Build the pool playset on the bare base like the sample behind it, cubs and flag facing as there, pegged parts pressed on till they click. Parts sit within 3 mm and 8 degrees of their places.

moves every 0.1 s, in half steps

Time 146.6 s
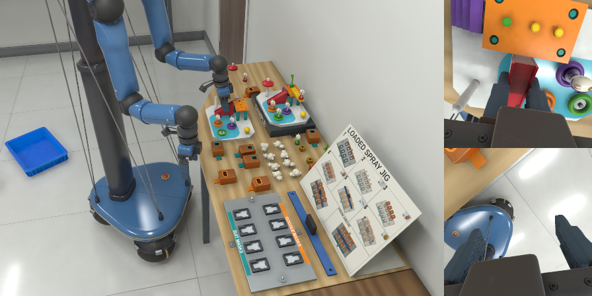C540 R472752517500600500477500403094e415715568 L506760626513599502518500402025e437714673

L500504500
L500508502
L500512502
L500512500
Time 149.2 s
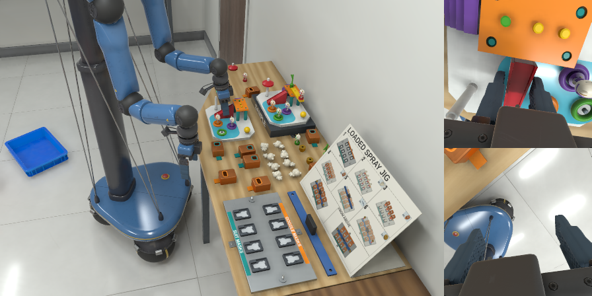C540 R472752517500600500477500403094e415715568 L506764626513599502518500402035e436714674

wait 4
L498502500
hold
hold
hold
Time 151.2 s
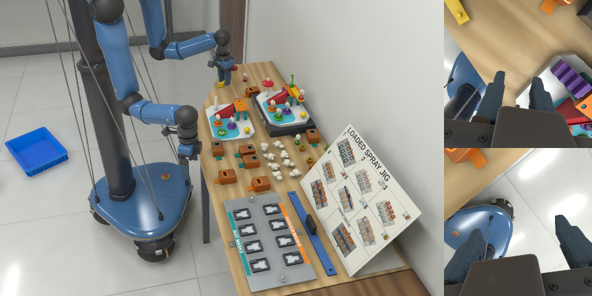C540 R472752517500600500477500403094e415715568 L506750669505600503566499425035e429715682

L498526633498452504500
L500532633498450504500
L500536633498452504500
L500536629498454504500
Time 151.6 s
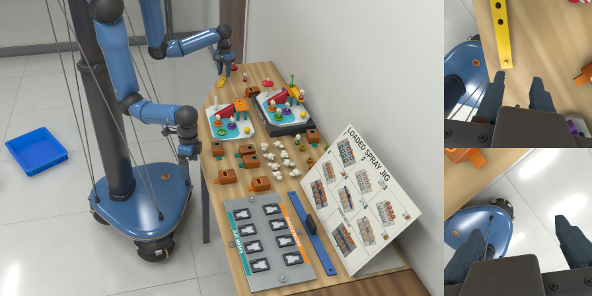C540 R472752517500600500477500403094e415715568 L505756694502600502587499450035e427715683

L502534613498458502500
L502528591498466502500
L500518558500480500500
L501510528502490500500
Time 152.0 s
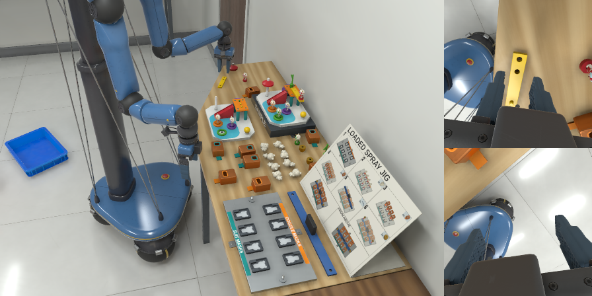C540 R473752517500600500477500403094e415715568 L505762715500600499596500474035e432715686

L501504510
hold
hold
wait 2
L500504500
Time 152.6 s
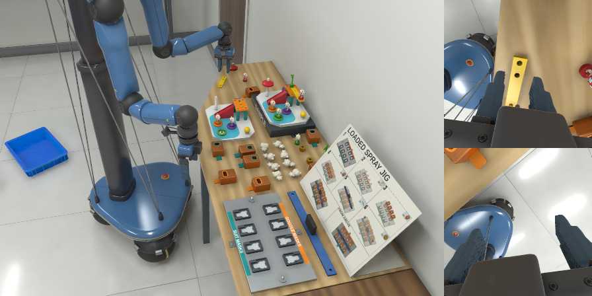C540 R472752517500600500477500403094e415715568 L505762716500600500597500475035e432715686

L500512500
L500524498
L500536498
L500542500
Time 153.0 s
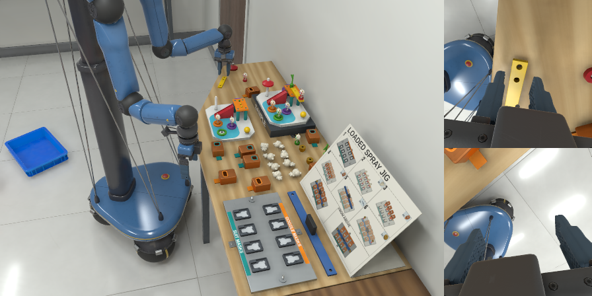C540 R472752517500600500477500403094e415715568 L505768715500600500597500475035e432715686

L500538500
L500526500
L500514500
hold
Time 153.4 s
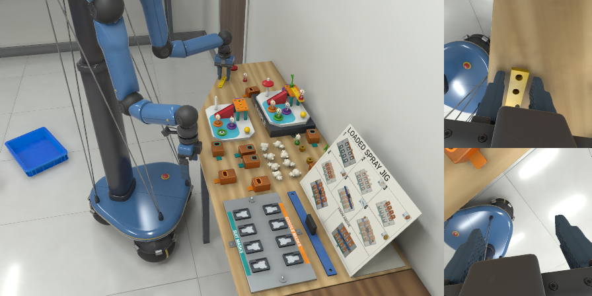C540 R472752517500600500477500403094e415715568 L506774715500600500597500475035e432715686

hold
L500500500500500500465
hold
hold
hold
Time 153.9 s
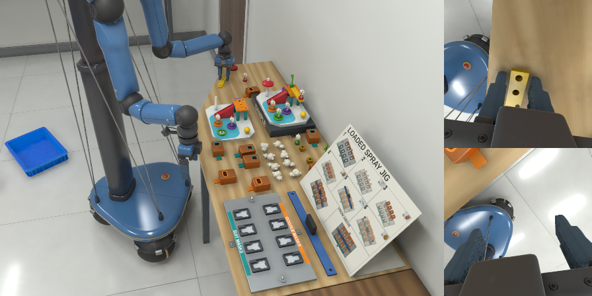C540 R472752517500600500477500403094e415715568 L506774715500600500597500475024e432715686

hold
hold
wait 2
L501492494500498500500
L502482484
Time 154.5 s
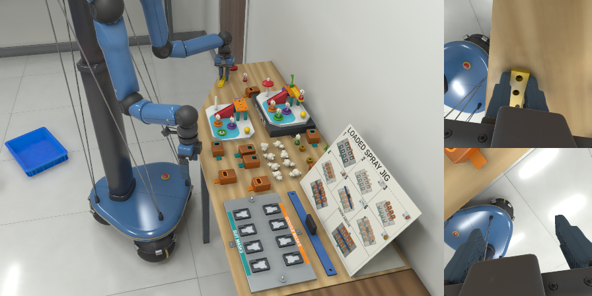C540 R472752517500600500477500403094e415715568 L506773715500600500597500475022e431715686

L506460458500494500500
L514438429498490500500
L521422402498486500500
L522418384500484500500
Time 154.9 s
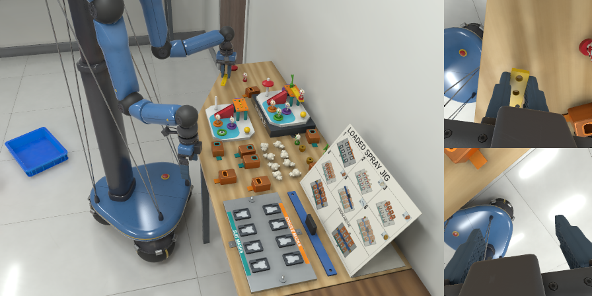C540 R472752517500600500477500403094e415715568 L509761700500600500598500482022e431715684

L524430374500482500500
L526446372498482500500
L526470374498482502500
L528488374498482502500
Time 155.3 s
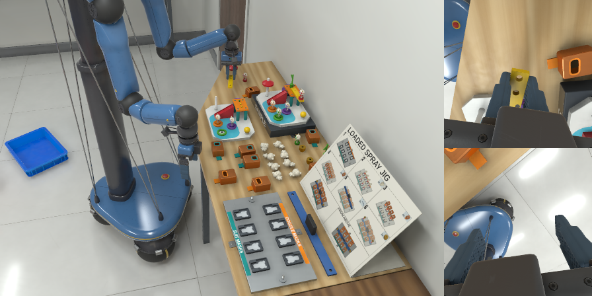C540 R472752517500600500477500403094e415715568 L514749673500600501600500496022e438714681

L526496372498482500500
L526498372498482500500
L526500372498482500500
L525500376498484500500
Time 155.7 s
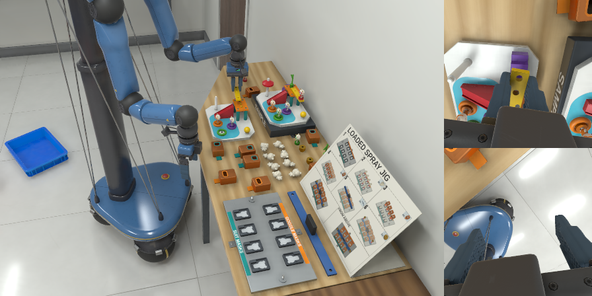C540 R472752517500600500477500403094e415715568 L520749645500600501600500509022e449712673

L521500394498486500500
L517500415498488500500
L512506447498492500500
L505510474
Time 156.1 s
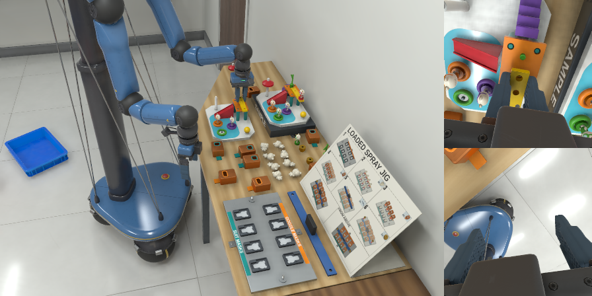C540 R472752517500600500477500403094e415715568 L524749626499600500598501518022e456708665

L503508490
hold
hold
hold
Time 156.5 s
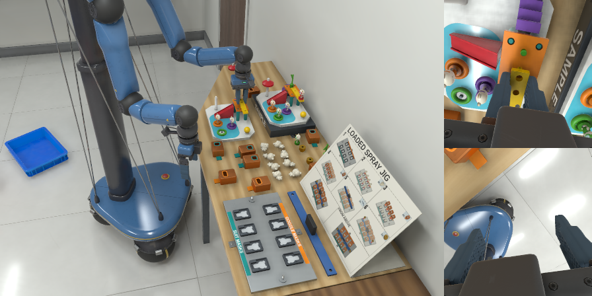C540 R472752517500600500477500403094e415715568 L524750625500600500598500518022e456708665

L500504500500498500500
L500508500
L500512500
L500514500
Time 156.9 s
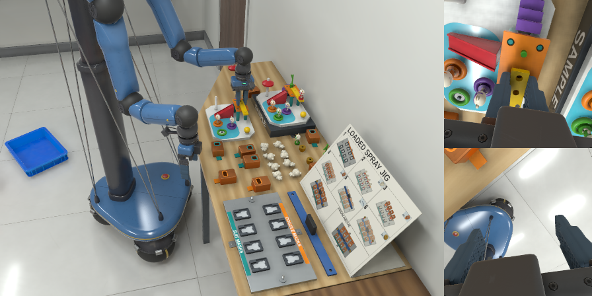C540 R472752517500600500477500403094e415715568 L524753625500600500598501519022e456708665

L500514502
L500512500
L500512500
L500512500
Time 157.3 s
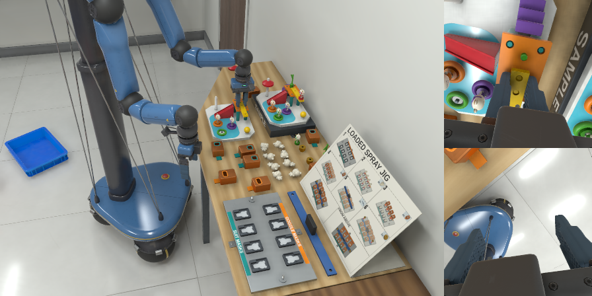C540 R472751517500600500477500403094e415715568 L524755625500600499598500519022e456708665

hold
hold
L500504500
L500500500
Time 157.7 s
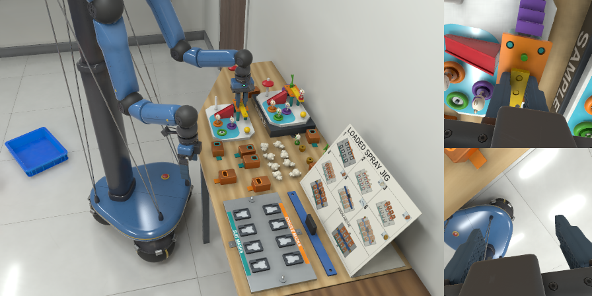C540 R472752517500600500477500403094e415715568 L524755625500600500598500519022e456708665

L500498500
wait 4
L502496500
hold
hold
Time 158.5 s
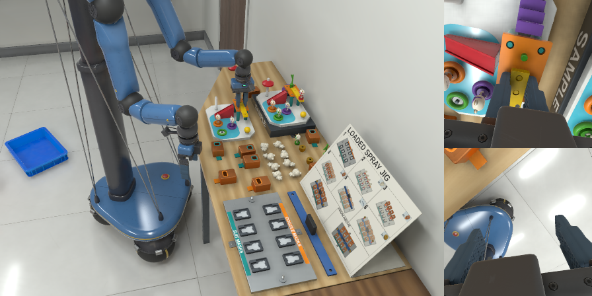C540 R472752517500600500477500403094e415715568 L524755625500600500598500519022e456708665

hold
L498496500500500500510
hold
hold
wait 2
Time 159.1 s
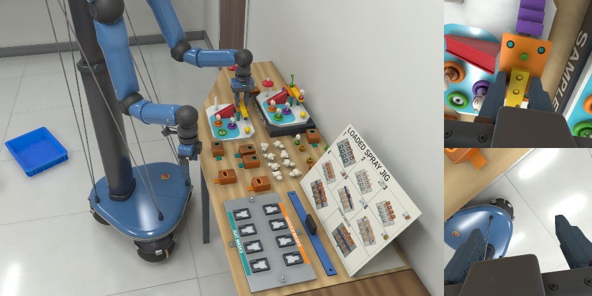C540 R472752517500600500477500403094e415715568 L524754625500600500598500519032e456708665

L500500500
hold
hold
hold
hold
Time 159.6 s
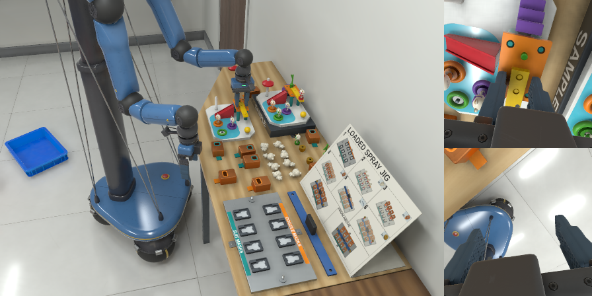C540 R472752517500600500477500403094e415715568 L524754625500600500598500519032e456708665

hold
L498500500
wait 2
L500500502
hold
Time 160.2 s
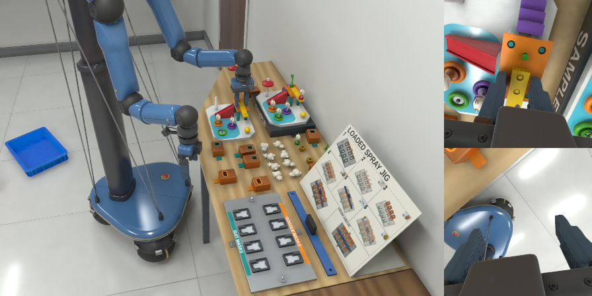C540 R472752517500600500477500403094e415715568 L524754625500600500598500519032e456708665

L500498500
L500492500
L502482504
L504474521502504500500
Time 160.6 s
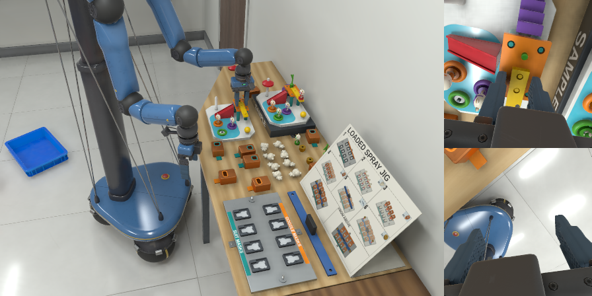C540 R472752517500600500477500403094e415715568 L524753626500600500598500519032e456708665

L510472541502510500500
L515482570504518500500
L520494597506524501500
L520500615508528499500
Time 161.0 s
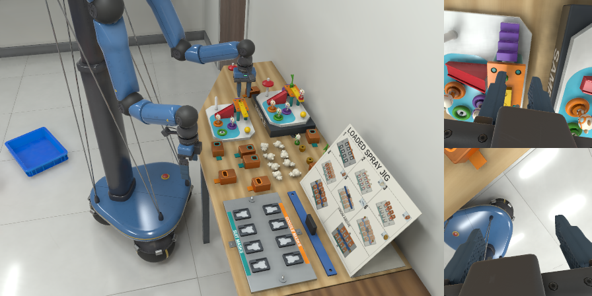C540 R472752517500600500477500403094e415715568 L527749640500600503600500506032e456709669

L517500623508530499494
L513500622508530499500
L509500624508530499500
L505500623510530499500
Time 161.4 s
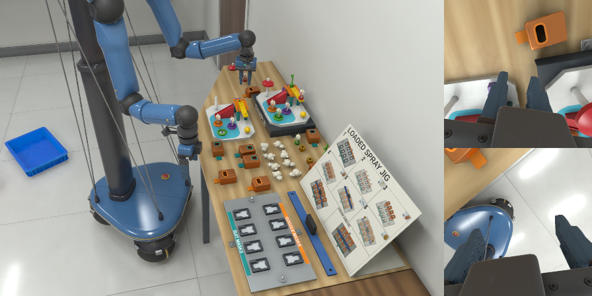C540 R472752517500600500477500403094e415715568 L530749667502600508599500483026e453711677

L503500623510530499500
L497500622508530497500
L493502622508530497500
L487510621508532497500
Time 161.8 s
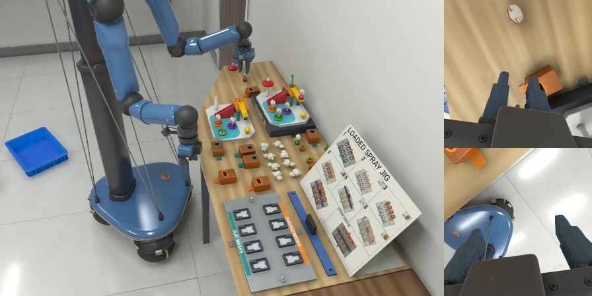C540 R472752517500600500477500403094e415715568 L530749691505599512593500464026e449712684

L485518621508532497500
L479524622509530495500
L475528620507530495500
L471532618507530495500
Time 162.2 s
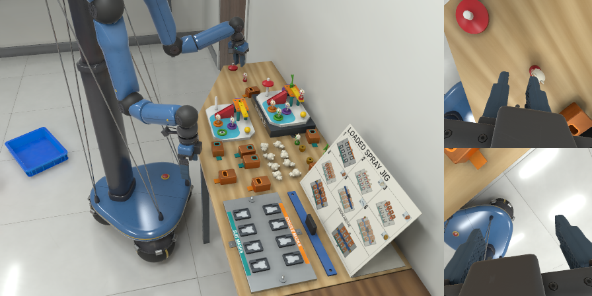C540 R472752517500600500477500403094e415715568 L525754721512598515580499440026e444713689

L468532613507528495500
L469528597507524495500
L476524574506520497500
L485516545504512498500
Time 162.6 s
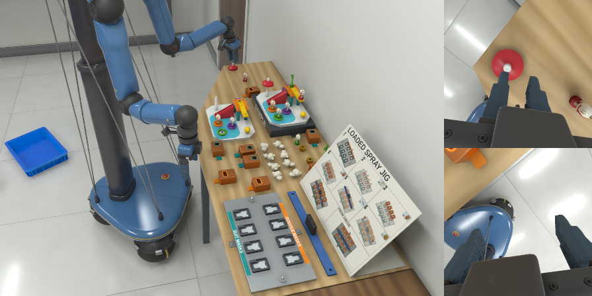C540 R472752517500600500477500403094e415715568 L519760743518597516567500426026e440714692

L494508521502506498500
L497504508
hold
hold
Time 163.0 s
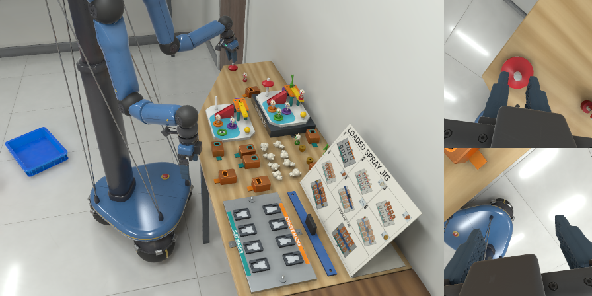C540 R472752517500600500477500403094e415715568 L518762745520597517565500424026e439714692

L500498500
hold
hold
L502498500
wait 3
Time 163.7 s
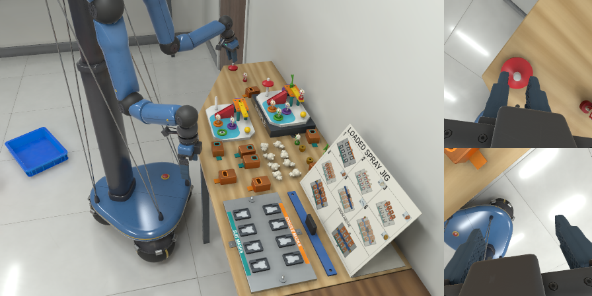C540 R472752517500600500477500403094e415715568 L518761746520597517566500424026e440714693

L500504500
L502512502
L506522505
L508530505
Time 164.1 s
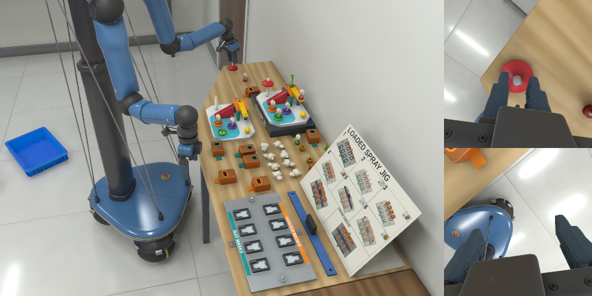C540 R472752517500600500477500403094e415715568 L519765746520597517566500424026e440714693

L506524505
L502514502
L500506500
L500502500
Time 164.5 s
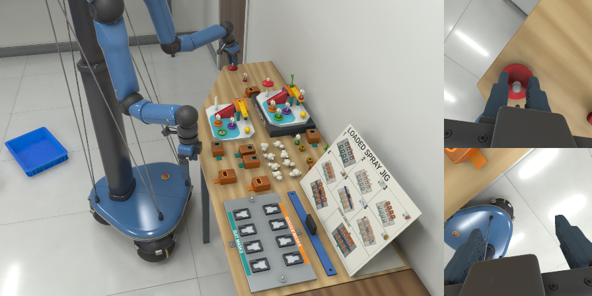C540 R472752517500600500477500403094e415715568 L519768747520597517566500424026e441713693

hold
L500498500500500500475
hold
hold
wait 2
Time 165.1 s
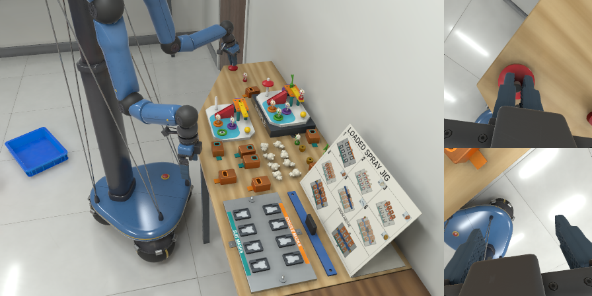C540 R472752517500600500477500403094e415715568 L519768747520597517566500424011e441713693

hold
hold
hold
L499492494
L496480481500502500500
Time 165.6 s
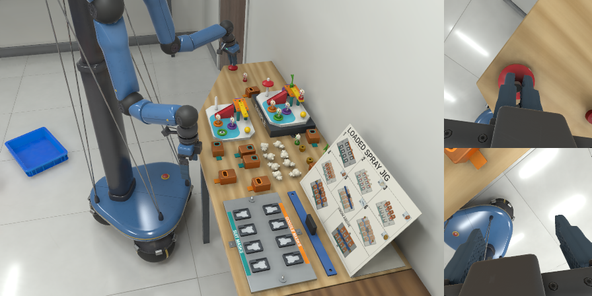C540 R472752517500600500477500403094e415715568 L519767745520597517565500424010e440714693

L489458453500508500500
L484434424500512500500
L479418397500514500500
L473414378500516500500
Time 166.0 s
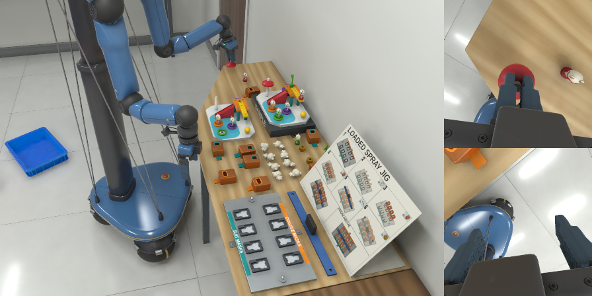C540 R472752517500600500477500403094e415715568 L515752727521596516558500419011e434715687

L470428368498518502500
L472448366498520502500
L472470368498520500500
L472490368498520500500
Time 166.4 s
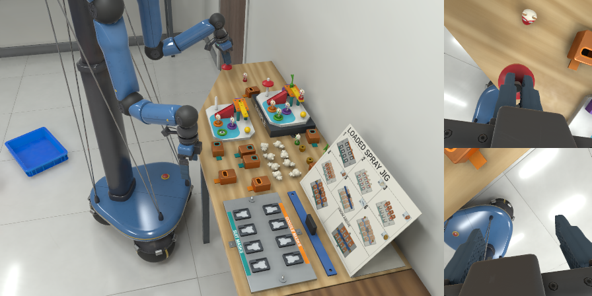C540 R472752517500600500477500403094e415715568 L509742698523596512546500411010e423715683

L472498368498520500500
L472500368498518500500
L470500366498518502500
L472502368498520502500
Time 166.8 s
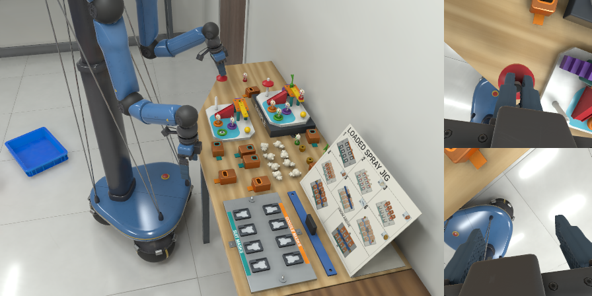C540 R472752517500600500477500403094e415715568 L503741669524597509533501406010e418715685

L474502370498520500500
L473500374498518500500
L477500395498514502500
L482502422498512502500
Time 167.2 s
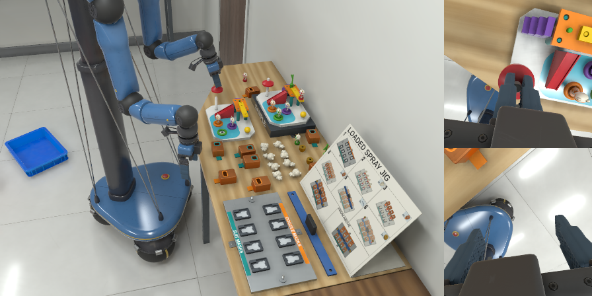C540 R472752517500600500477500403094e415715568 L498742645525597506521500402010e422715685

L491508455
L496512481
hold
L500502500
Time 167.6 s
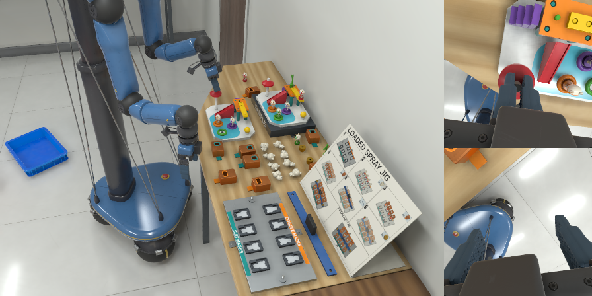C540 R472752517500600500477500403094e415715568 L497743641525597505519500402010e423715684

L500500500
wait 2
L500500500
hold
L500502500
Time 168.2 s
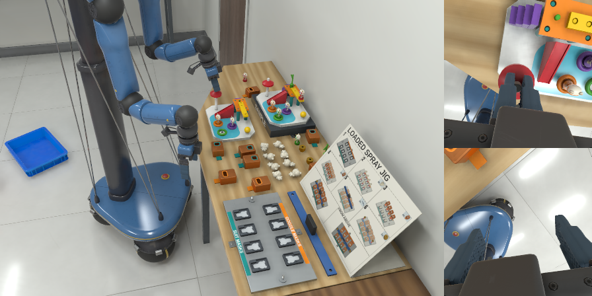C540 R472752517500600500477500403094e415715568 L497744641525597505519500402010e423715684

hold
hold
hold
L502504500
L504510502
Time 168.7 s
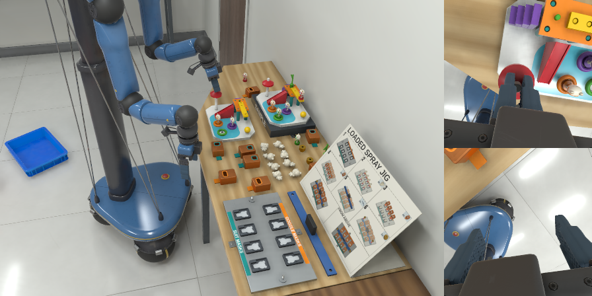C540 R472752517500600500477500403094e415715568 L497744640525597505519500402010e423715684

L502512502
L500514500
L500514500
L500512500
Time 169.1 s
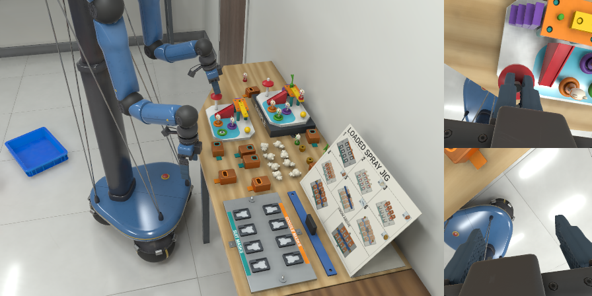C540 R472752517500600500477500403094e415715568 L497747641525597505519500402011e423715685

L500512500
L500516500
hold
hold
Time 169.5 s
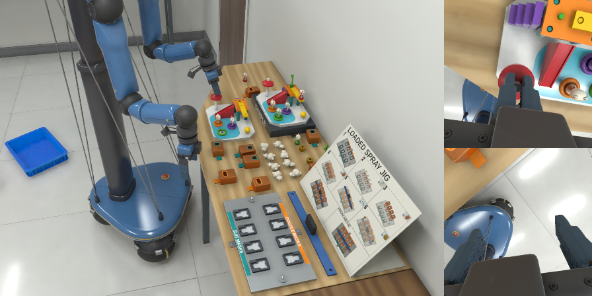C540 R472751517500600500477500403094e415714568 L497748641526596505520499402011e422715685

L500508502
L500502502
hold
hold
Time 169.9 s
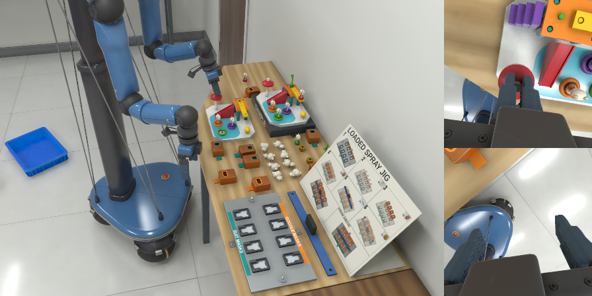C540 R472752517500600500477500403094e415715568 L497748641525597505519499402011e422715685

hold
L500500500500500500500
hold
hold
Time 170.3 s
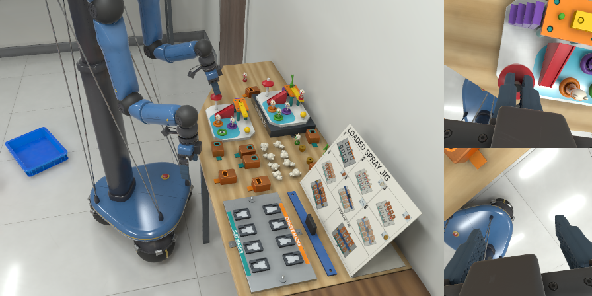C540 R472752517500600500477500403094e415715568 L497748641526597504520499402011e422715685

hold
L500500500500500500510
hold
hold
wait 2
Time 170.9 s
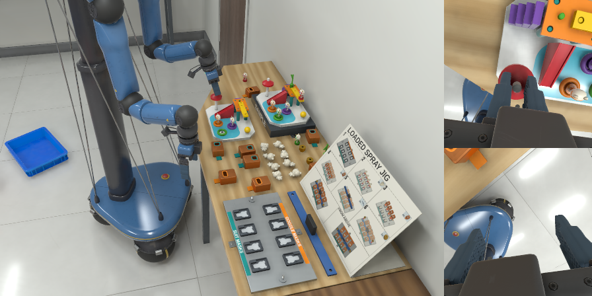C540 R472752517500600500477500403094e415715568 L497748641525597505519499402021e422715685

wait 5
L500498502
hold
hold
L500492500
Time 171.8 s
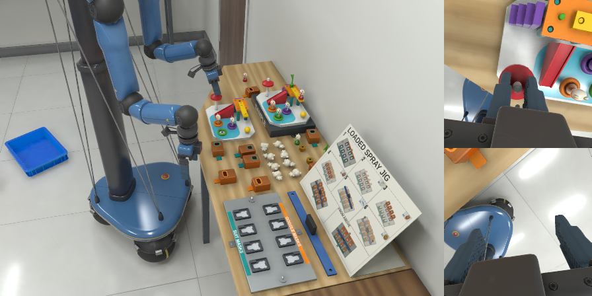C540 R472752517500600500477500403094e415715568 L497748641525597504519499402021e422715685

L502484504
L510474517500500502500
L518470534500498504500
L532480560499496506500
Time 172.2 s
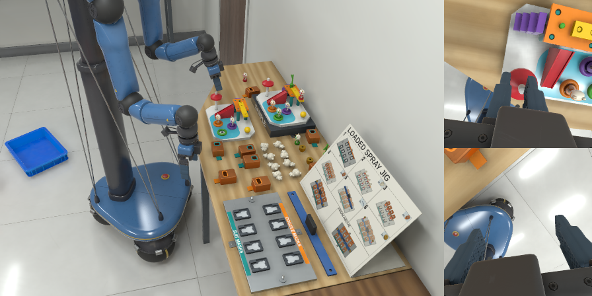C540 R472752517500600500477500403094e415715568 L499743645524597504520499402021e424715684

L543496585499494510523
L550510600499494510500
L555518608499492510500
L557526611499492512500
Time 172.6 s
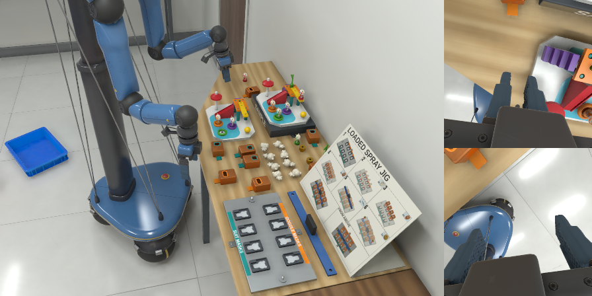C540 R472752517500600500477500403094e415715568 L510744666516599504525500403021e428715682

L557532611497492512500
L557534611497492510500
L555536610499494510500
L555536608499494510500
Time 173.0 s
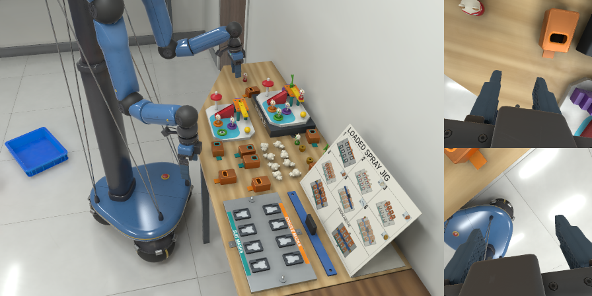C540 R472752517500600500477500403094e415715568 L522751690507600501530499405044e441714684

L553534604499492510500
L547530589499494508500
L537526568499496506500
L522518543500496504500
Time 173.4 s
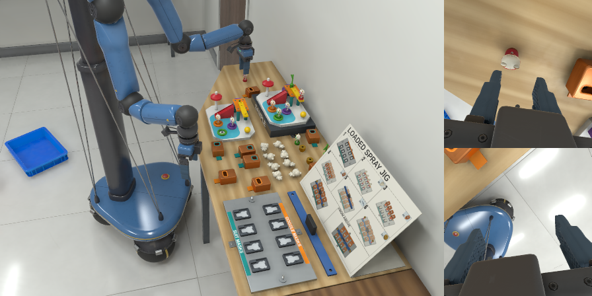C540 R473752517500600500477500403094e415715568 L532758710500600500534500406044e455710690

L512510519
L503502506
hold
hold
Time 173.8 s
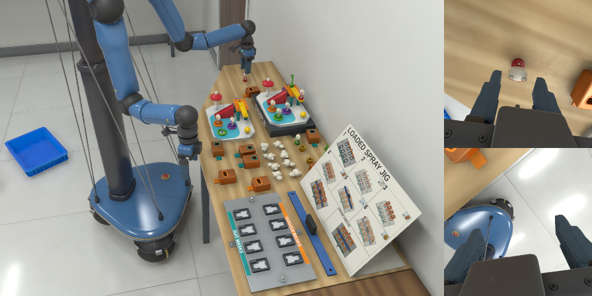C540 R472752517500600500477500403094e415715568 L533759712500600500535500406044e457709692

hold
L500504500
L500508500
L500518500
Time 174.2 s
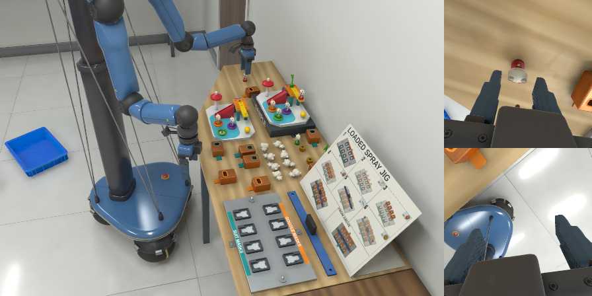C540 R472752517500600500477500403094e415715568 L534761712500600500535500406044e457709692

L500528500
L498532500
L498530500
L500522500
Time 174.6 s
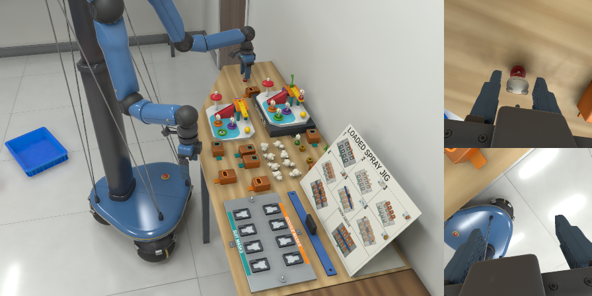C540 R472752517500600500477500403094e415715568 L533768712500600500535500406044e456709691

L500512500
hold
hold
L500500500500500500460
L500500500500500500460
